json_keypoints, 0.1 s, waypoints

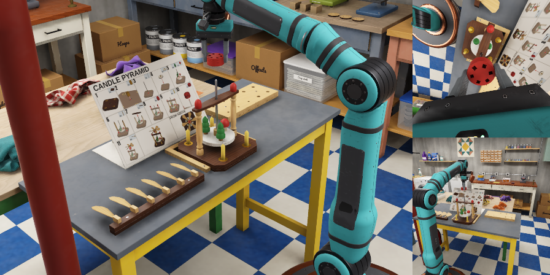R 581 -3 346, 0 -1 -100, 85 53 -1, 55. Base. Camera -463 1129 904, 61 -63 -48, -73 -68 -3
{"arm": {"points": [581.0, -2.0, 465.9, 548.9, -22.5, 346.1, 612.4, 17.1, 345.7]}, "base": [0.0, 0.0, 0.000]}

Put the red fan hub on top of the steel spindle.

{"arm": {"points": [580.9, -2.7, 462.0, 553.1, -20.7, 342.2, 608.3, 13.8, 341.9]}, "base": [-0.2, -0.1, 0.000]}
